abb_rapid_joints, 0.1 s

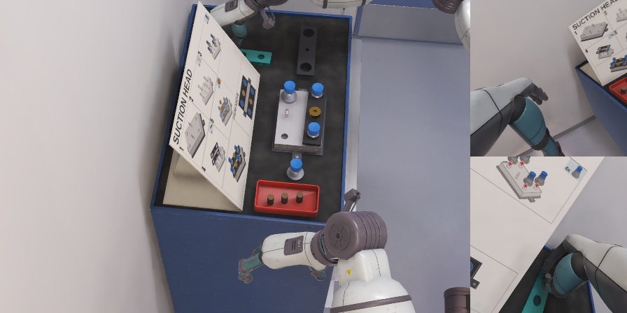R joints -9 119 42 77 103 -49 11, 866 -588 1004, 3 -1 -100, 100 -4 3, 11, tips 21 42 153, 33 73 155, 9 74 155. L joints 146 46 -74 116 80 -97 67, 683 123 1140, 0 0 -100, -100 0 0, 119, tips 22 14 152, 30 -130 154, 6 -130 154. Torso joints 269. Base. Camera 709 729 2489, 6 -54 -84, -100 -8 -2
T_ROB_R: MoveAbsJ [-9.2,118.8,41.9,76.8,103.4,-49.4,11.5], vmax, fine, tool0;
T_ROB_R: g_MoveTo 11.1;
T_ROB_R: Set_thumb [21.2,42.2,153.4];
T_ROB_R: Set_index [33.5,73.2,155.0];
T_ROB_R: Set_middle [8.9,74.3,154.6];
T_ROB_L: MoveAbsJ [145.5,46.5,-74.4,115.8,79.8,-97.3,67.0], vmax, fine, tool0;
T_ROB_L: g_MoveTo 119.0;
T_ROB_L: Set_thumb [21.5,13.6,151.9];
T_ROB_L: Set_index [29.9,-129.6,153.6];
T_ROB_L: Set_middle [5.8,-130.1,154.5];
Set_torso [268.6];
Set_base [0.0,0.0,0.0];

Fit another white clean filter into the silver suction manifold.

T_ROB_R: MoveAbsJ [-9.5,118.7,41.9,76.8,103.3,-49.0,11.6], vmax, fine, tool0;
T_ROB_R: g_MoveTo 2.7;
T_ROB_R: Set_thumb [21.2,47.2,153.4];
T_ROB_R: Set_index [33.5,67.2,155.0];
T_ROB_R: Set_middle [8.9,69.3,154.6];
Set_base [0.0,0.2,0.0];
